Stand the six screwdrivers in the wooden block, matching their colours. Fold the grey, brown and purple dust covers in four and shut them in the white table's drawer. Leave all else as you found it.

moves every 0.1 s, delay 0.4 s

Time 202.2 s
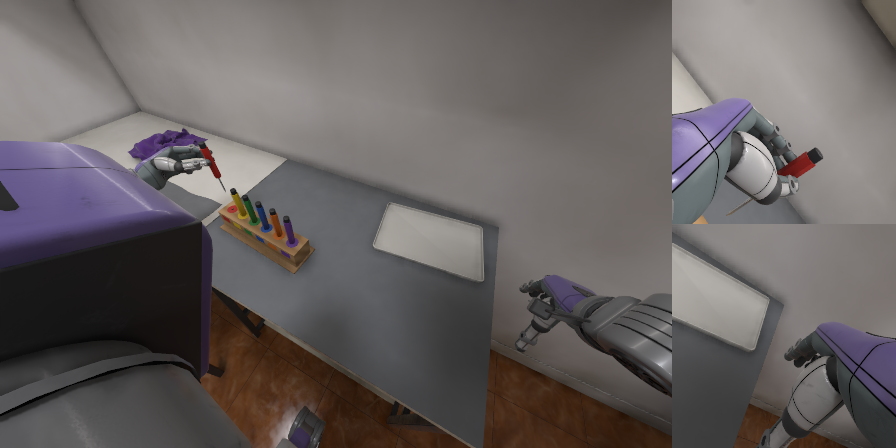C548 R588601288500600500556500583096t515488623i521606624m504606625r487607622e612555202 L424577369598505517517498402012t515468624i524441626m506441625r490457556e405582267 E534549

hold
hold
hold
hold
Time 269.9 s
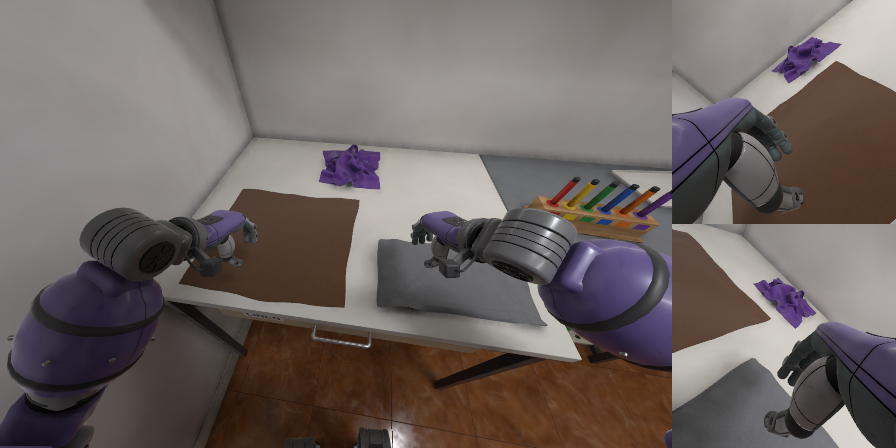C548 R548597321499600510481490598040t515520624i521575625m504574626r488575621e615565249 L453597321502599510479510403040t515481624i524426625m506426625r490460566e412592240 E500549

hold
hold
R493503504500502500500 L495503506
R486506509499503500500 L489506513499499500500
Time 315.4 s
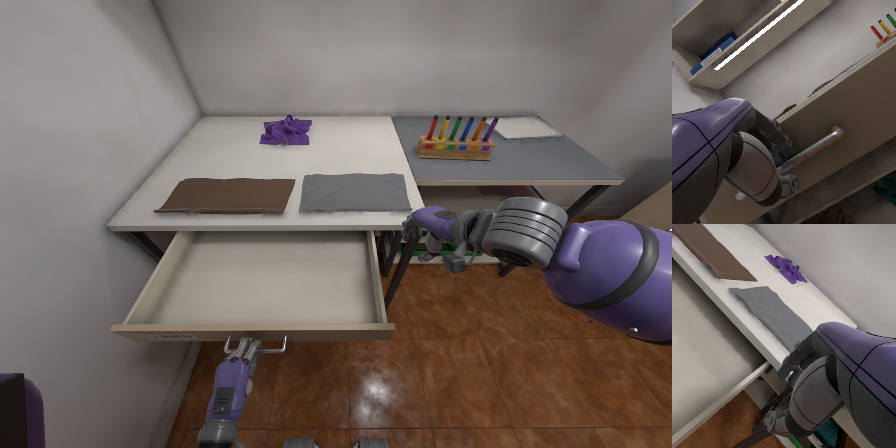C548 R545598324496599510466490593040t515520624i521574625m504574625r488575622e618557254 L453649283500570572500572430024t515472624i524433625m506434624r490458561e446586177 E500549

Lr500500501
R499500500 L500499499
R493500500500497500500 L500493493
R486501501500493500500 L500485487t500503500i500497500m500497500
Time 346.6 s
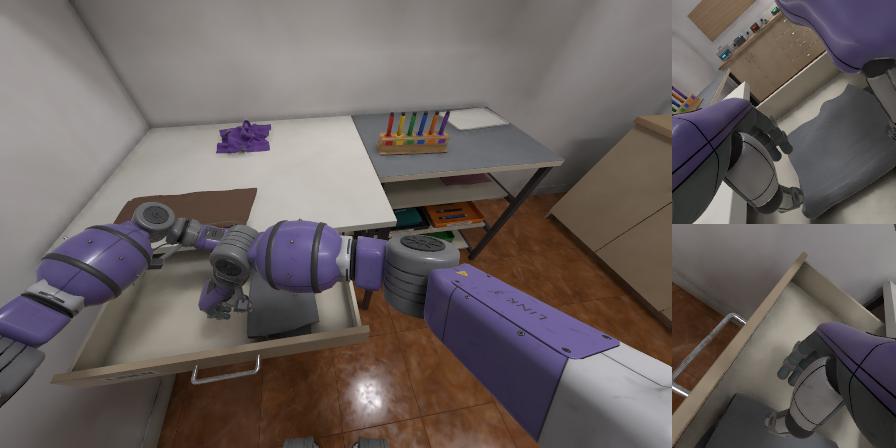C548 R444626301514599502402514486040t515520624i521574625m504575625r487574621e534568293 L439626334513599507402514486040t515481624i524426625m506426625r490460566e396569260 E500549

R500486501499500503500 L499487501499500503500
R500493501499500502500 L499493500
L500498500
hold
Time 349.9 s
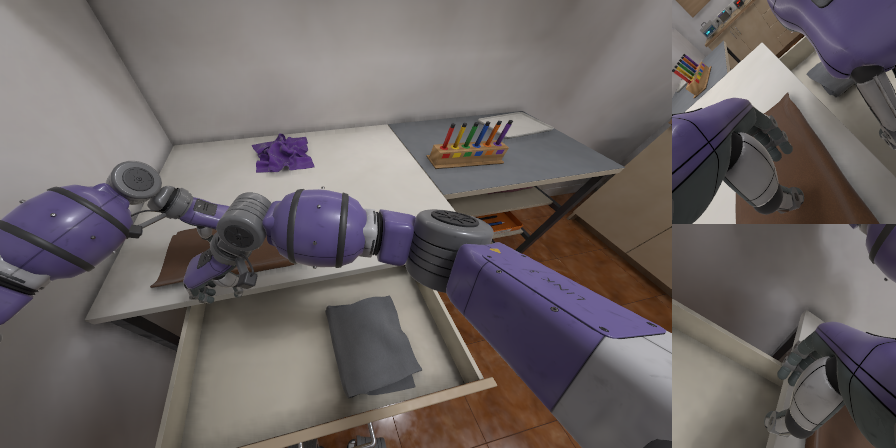C548 R443610302500600500401500485040t515520624i521574625m504575625r487574621e540562297 L438610334500600504401501485040t515481624i524426625m506426625r490460566e393563262 E500549

hold
hold
hold
hold
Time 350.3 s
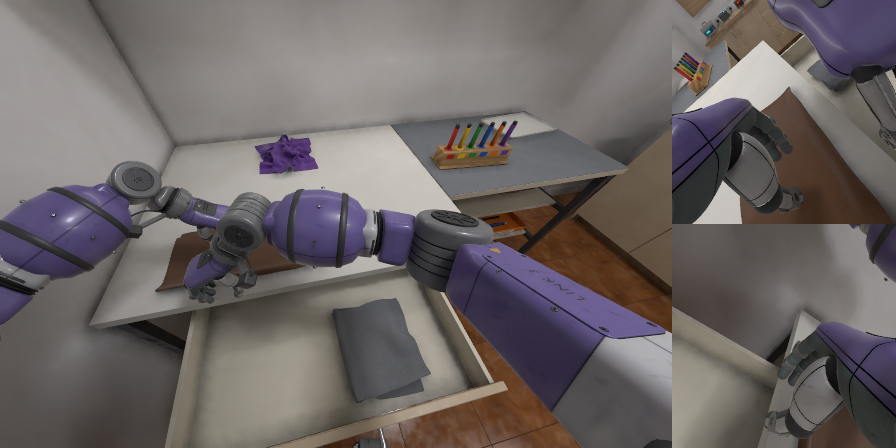C548 R443610302500600500401500485040t515520624i521574625m504575625r487574621e540562297 L438610334500600504401501485040t515481624i524426625m506426625r490460566e393563262 E500549

R500501507e499494503 L500501507
R501502515500499500500e498488505 L501502515500499500500
R502503522500498500500e496490504 L501503522500498500500
R502504526500498500500 L501504526500498501500
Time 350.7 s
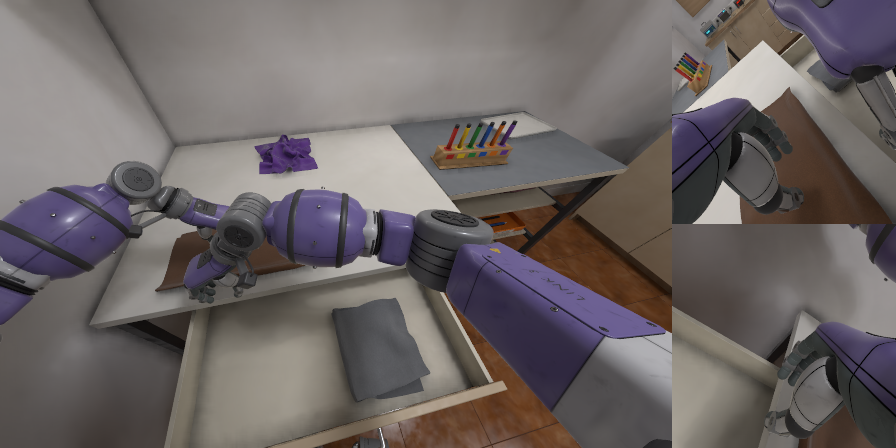C548 R443610302500600500401500485040t515520624i521574625m504575625r487574621e540562297 L438610334500600504401501485040t515481624i524426625m506426625r490460566e393563262 E500549

R502505527500498500500 L501504526500498501500
R502505527500497500500 L500504527500497501500
R501505528 L500505528
R501507527501498500500e486494500 L500507527501498500500
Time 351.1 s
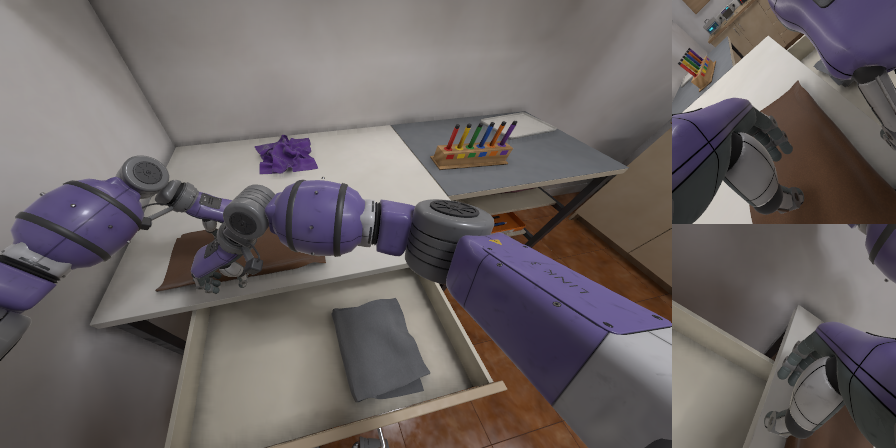C548 R444611310500600500401500483040t515520624i521574625m504575625r487574621e538558299 L438612343500600504401501483040t515481624i524426625m506426625r490460566e398564269 E500549

R500513523e484493499 L500513523
R499518518e482499495 L499518517
R499519512500500500500e483504493 L498519511
R499519506 L499519506
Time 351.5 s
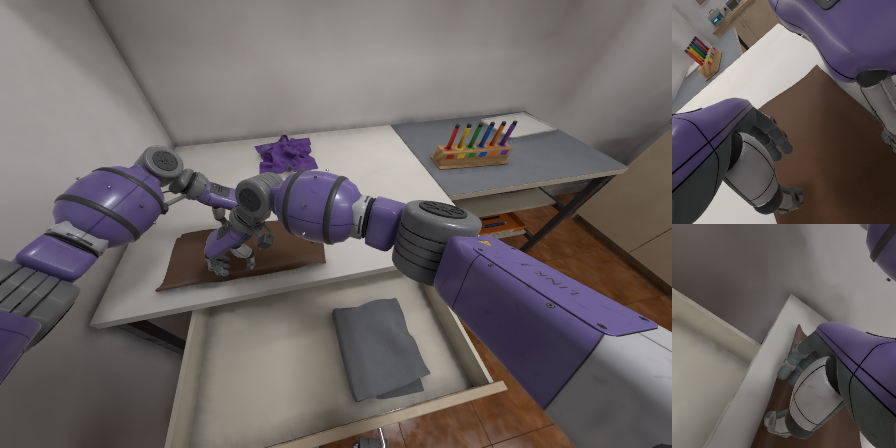C548 R444614322500600500402500480040t515520624i521574625m504575625r487574621e533557298 L438614355500600503402500480040t515481624i524426625m506426625r490460566e407563279 E500549

R499516502 L499514503
R499511501 L500510501
L500505500
R500501500
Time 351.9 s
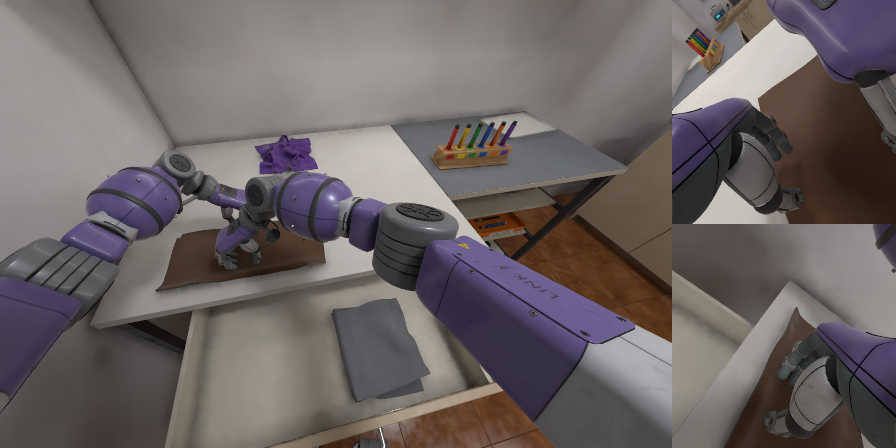C548 R444622328500600499402500479040t515520624i521574625m504575625r487574621e526558295 L438622360500600504402500479040t515481624i524426625m506426625r490460566e415564285 E500549

R500500500 L500500500
hold
hold
hold
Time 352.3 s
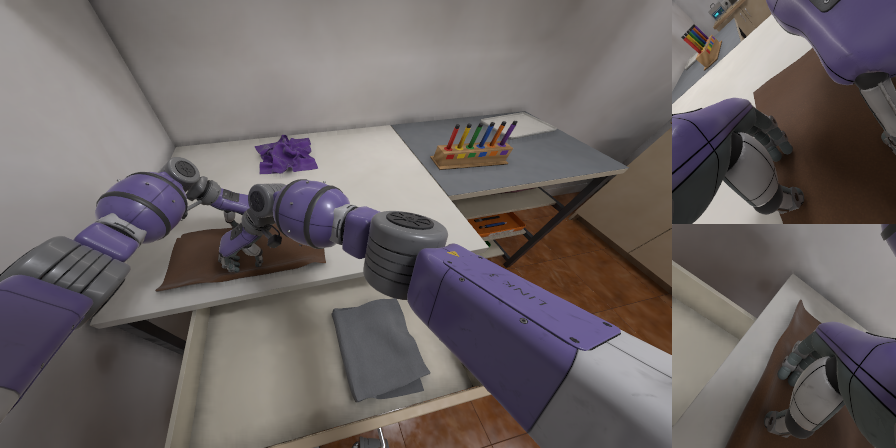C548 R444625328500600500402500479040t515520624i521574625m504575625r487574621e524559294 L438625360499600504402500480040t515481624i524426625m506426625r490460566e416564286 E500549

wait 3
R500501500 L500501500
R500502500 L500502500
R500503500 L500503500
R500504500 L500504500
R500505500 L500505500
R501504500
R501504500i501501501 Li500499501
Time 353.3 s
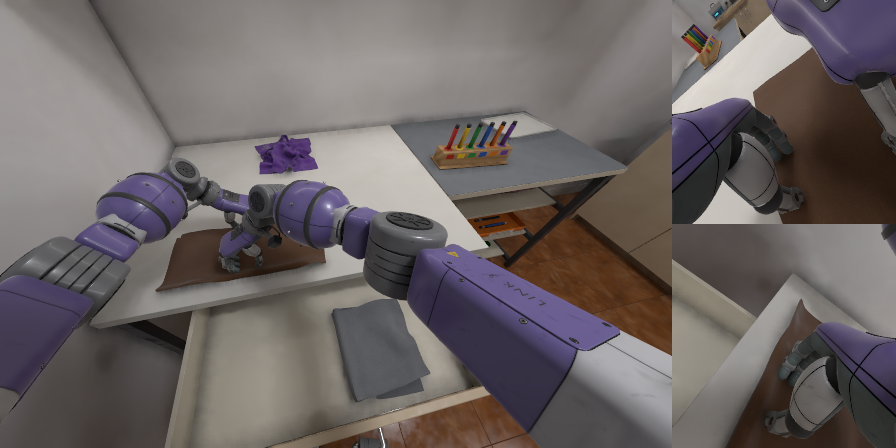C548 R444625328500600500402500479040t515520624i521574625m504574625r487574621e524560294 L438625361499600504402500480040t515481624i524426625m506426625r490460566e416564286 E500549

hold
Rt500505500i500496500m500496500r500495500 Lt500494500i500504500m500505500
Ri500495500 L500504500t500495500i500505500
Rm500495500 Lt500495500m500505500
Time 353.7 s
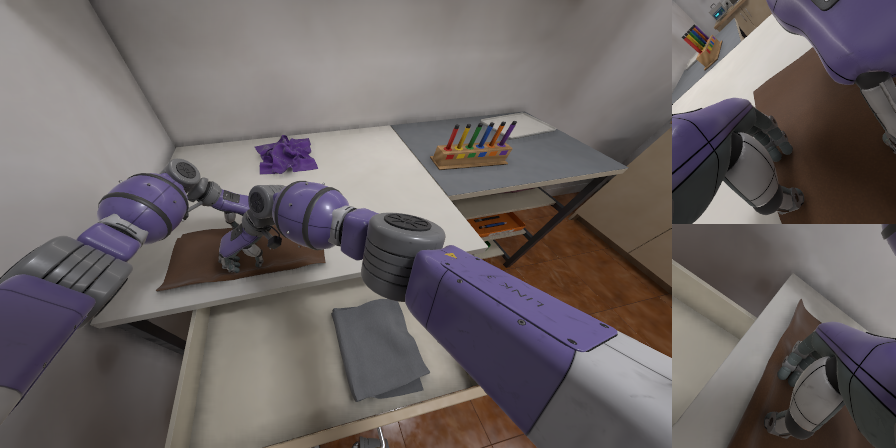C548 R443626329500600500402500479040t515519624i521574625m504574625r487574621e523560294 L438626361500600504402501479040t515481624i524426625m506426625r490460566e416564286 E500549

Rt501504500i500495500m500496500r500495500 Lt500495500i500505500m500505500
Rt501504500i500495500m500496500 Li500505500m500505500
R501503500i500495500m500496500r500496500 Lt500495500i500505500m500505500
Rt500504500i500495500m500496500r500495500 Lt500495500i500505500m500505500
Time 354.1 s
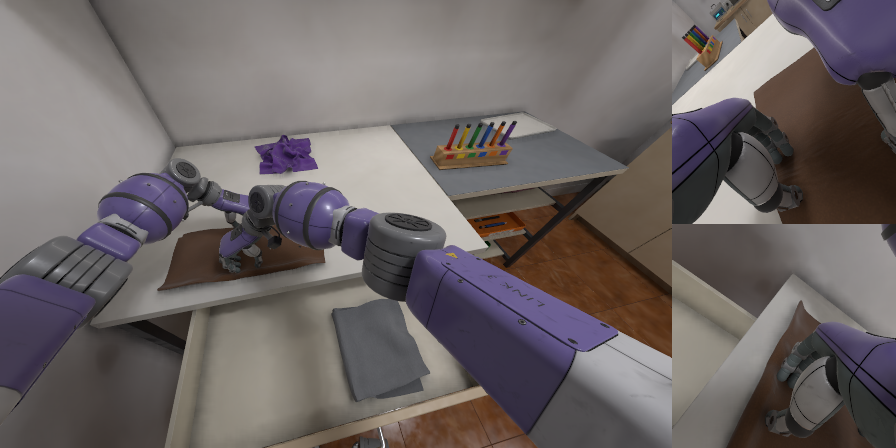C548 R443626329500600500402500479034t514522624i521570625m504570625r487570621e523560294 L438626361500600504402501479032t515478624i524430625m506431625r490460566e416564286 E500549

R501504501t500505500i500494500m500496500 Lt500495500i500505500m500505500
Ri500494500m500495500r500495500 Lt500494500i500505500m500506500
Rt500505500i500493499m500495500r500495500 Lt500493500i500506500m500506500
Rt500506500i500492499m500495500r500495500 Lt500493500i500506500m500506500
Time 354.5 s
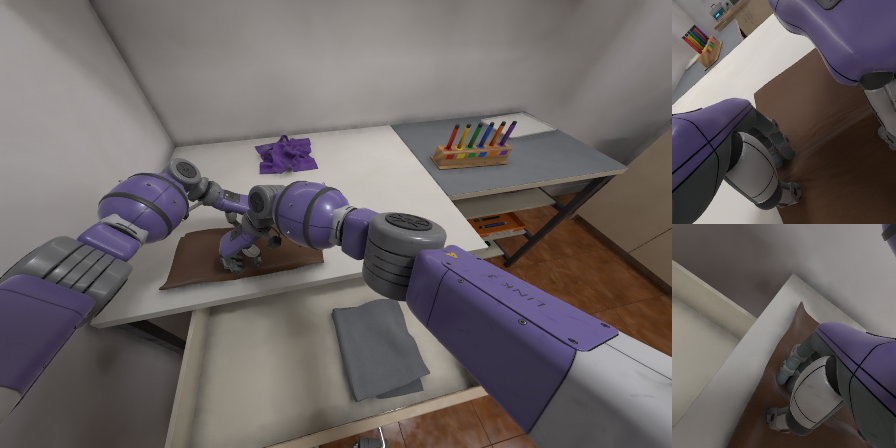C548 R443625328500600500402500479027t515524624i521566626m504566625r487565621e523560294 L438625361500600504402501479025t515475625i524435625m506435626r490460566e416564286 E500549

Ri500493499m500495500r500495500 Lt500493499i500507499m500506499
Rt500506500i500494500m500495500r500495500 L498504499t500492499i499502499m500506499
Rt500507500i500495500m500495500r500495500 Lt500496499m500506500
Rt500503499i500495500m500495500r500495500
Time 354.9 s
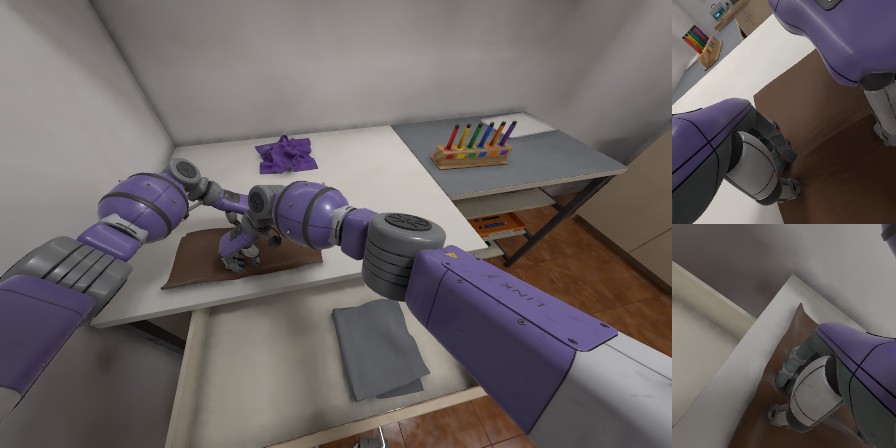C548 R443625329500600500402500479018t515528625i521560626m504560625r487558621e523560294 L438625361500600504402501479015t515471625i524439626m506442626r490460566e416564286 E500549

Rt500502499i500493499m500495500r500495500 L499504500m500505500
R500504500i500494499m500495500r501495500 Lt501490498i499505499m499504498
R501503500i500494499m500495500 L499505500t503472489i498513495m499511493r500500498
Rt501504500i500499500m500499500 Lt506457478i496521491m498518487r500500497
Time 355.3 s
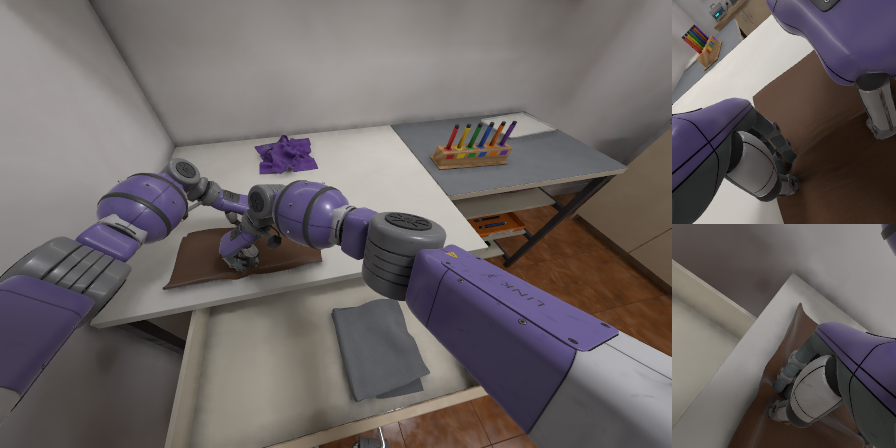C548 R443625329500600500402500479009t515531625i521554626m504554625r487552622e523560294 L438625361500600504402501479009t515468625i524439626m507448626r490460566e416564286 E500549

R501504500t502522493i499490495m500496497r500499500 L499504500t507455473i496524489m497521486r500500497
Rt505538483i498481490m501491494 Lr500500497
R500504500t507546474i497474485m501487492 Lr500500497
L499504500t507458475r500500497
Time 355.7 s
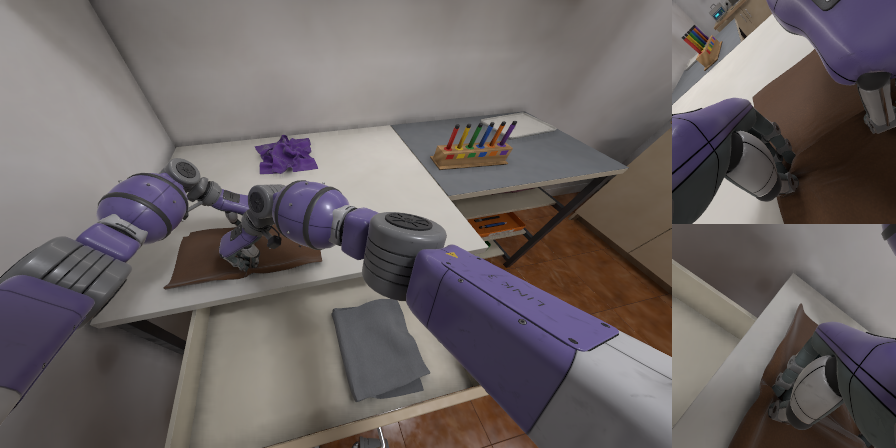C548 R444625329500600500402500479004t514530625i521549625m504549625r488548622e523560294 L438626361500600504402501480004t515464624i523441625m508450625r490460564e416565286 E500549

Rm501487493 Lr500500497
R501504500m500486493 Lr500499497
Rt508542475i496473485
R501504500i496473484m501485492 Lr500499498
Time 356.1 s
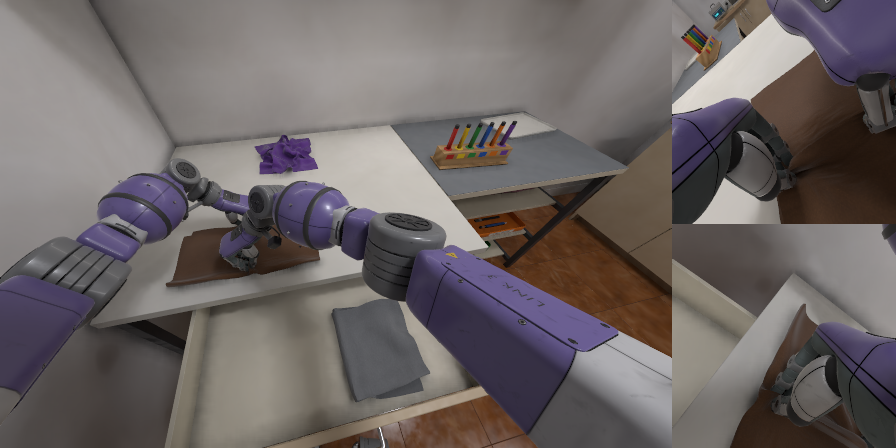C548 R443626329500600500402500479000t514537624i521548625m505549625r488547622e523560294 L438626361500600504402501480002t514462623i521442625m506450625r490460561e416565286 E500549

Rt508543474m501485492 Lr500499498
hold
Lr500499499
Lr500499499
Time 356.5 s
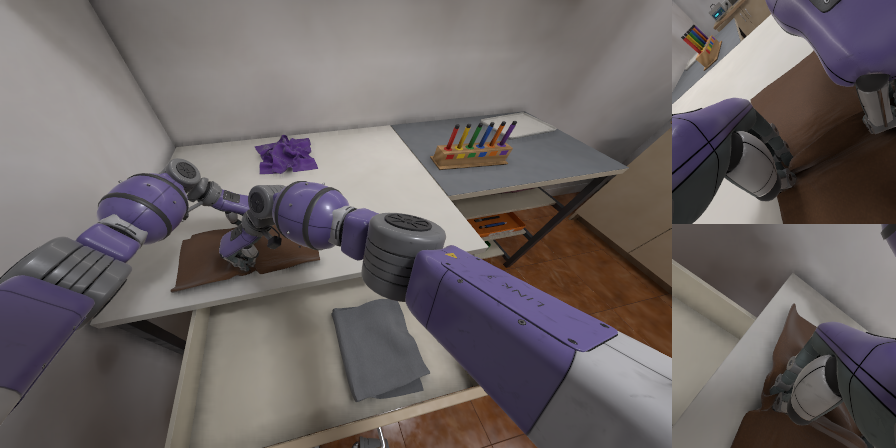C548 R443626329500600500402500479000t514537623i521547625m505548625r488547622e523560294 L438626361500600504402501480002t514462623i521442625m506450625r490459557e416565286 E500549

R501502500t508544474m502485492 L499502500
R501496500 L499496500499499501500
R501488501 L499488500m498522486
R501479501 L500480499
R500474501 L500474499i499516492
R500473501 L501473499t507459475
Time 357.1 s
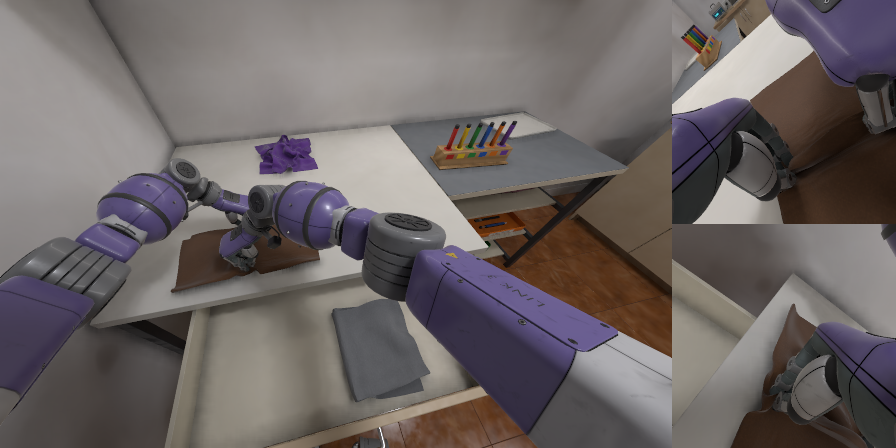C548 R444625328500600500402500479000t514538624i522548625m503548625r488547622e524559294 L438625360499600504402500479000t515461623i521448623m506449625r490457555e416564285 E500549

R500474500 L500474500
R501473501e507485508 L500474500m497523485
R500474500e506481508 L500474500i496519491m498513491
R500473500e505480508 L499473500t506467478m499507496
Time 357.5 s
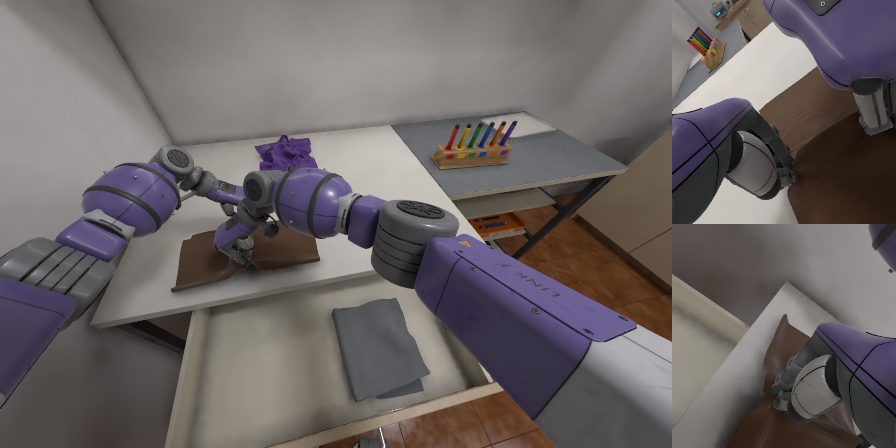C548 R444615329500600500402500479000t514539623i522548625m503548626r488547622e527555297 L438615360499600504402499479000t516460623i522448623m506449625r490457555e412562284 E500549

R501474500e505483507 L500474500
R501474500 L500474500
R500474500 L500474500m499508495
R500473500 L499473500
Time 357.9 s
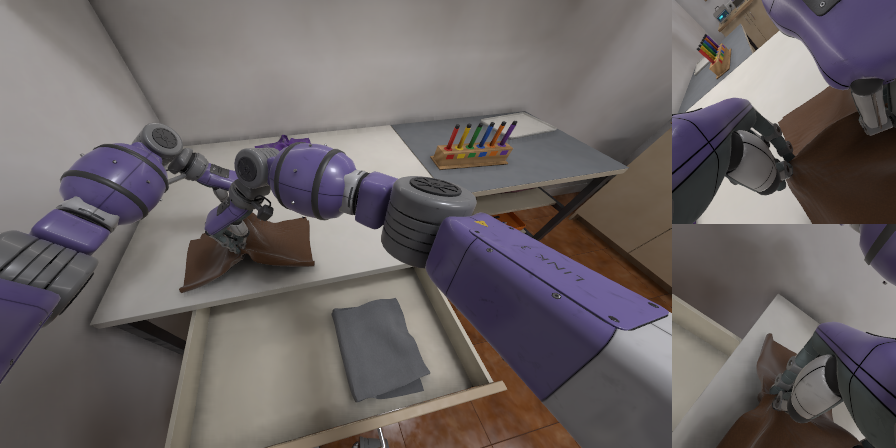C548 R444603329500600500402500479000t514539623i522548625m503548626r488547622e530548301 L438603360499600504402499479000t515452620i524445624m505464617r490457555e409558284 E500549

R500474500 L500474500i494522490
R500474501e501480504 L500474500m499508494
R501473501e501476504 L500474500t506468479
R501473500e501479503 L500474500
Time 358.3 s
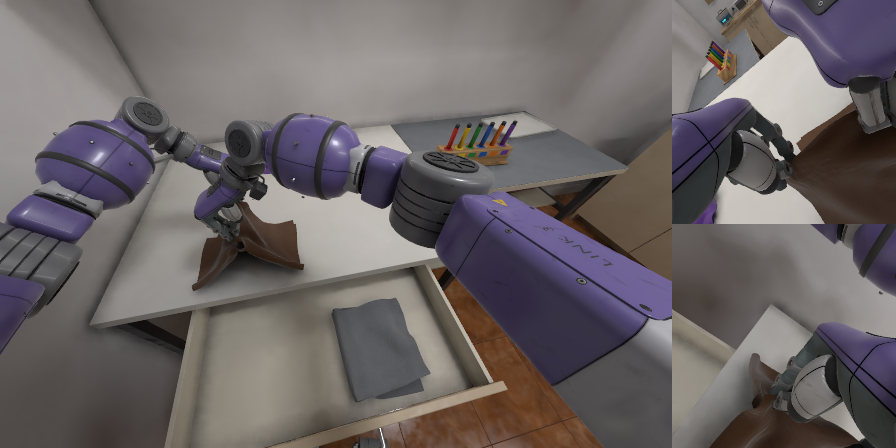C548 R444591329500600500402500479000t514539623i522548625m503548626r488547622e532542303 L438591360499600504402499479000t515451620i525445625m505464618r490457555e408554285 E500549

R500474500 L500474500
R500479500 L500478500t506469479
R500481500 L500481501
R500486500 L500487500
